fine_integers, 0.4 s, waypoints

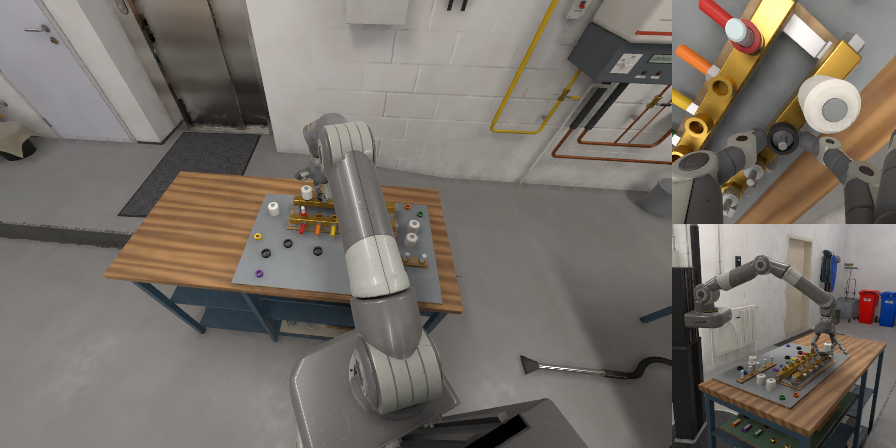R 753 -114 102, 0 0 -100, 99 11 0, 33, tips 0 -30 176, 30 121 161, 0 26 178, -30 121 161. Base. Head -22 51. Camera 10 127 861, 59 -24 -77, -38 -92 0
75292,-11360,10201,20993,23353,31,3340,0,-3038,17594,3034,12077,16051,0,2632,17753,-3034,12072,16055,0,0,0,-3903,8857

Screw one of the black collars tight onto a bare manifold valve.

75374,-11323,10133,28966,12116,1,1476,0,-2735,17442,3034,11800,16241,0,2171,17582,-3034,11795,16245,20,0,-2,-3897,8857
